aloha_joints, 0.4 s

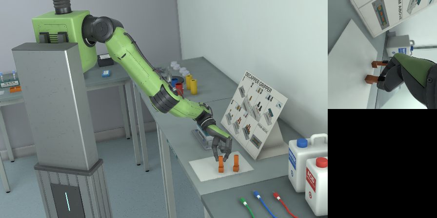R joints -21 43 79 -94 71, 122 -574 60, -70 -7 -71, 9 -100 0, 5, tips 15 31 125, 16 58 126, 6 44 73, -10 40 64. Torso joints 914. Base. Camera -1420 -999 979, 85 36 -39, 35 -93 -10
[-0.372, 0.746, 1.376, -1.646, 1.245, 0.05, 0.015, 0.031, 0.125, 0.016, 0.058, 0.126, 0.006, 0.044, 0.073, -0.010, 0.040, 0.064, 0.914, 0.000, 0.000, 0.000]

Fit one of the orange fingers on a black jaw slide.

[-0.367, 0.742, 1.367, -1.639, 1.244, 0.00, 0.016, 0.046, 0.121, 0.018, 0.045, 0.122, 0.007, 0.044, 0.069, -0.010, 0.040, 0.060, 0.928, 0.000, 0.000, 0.000]
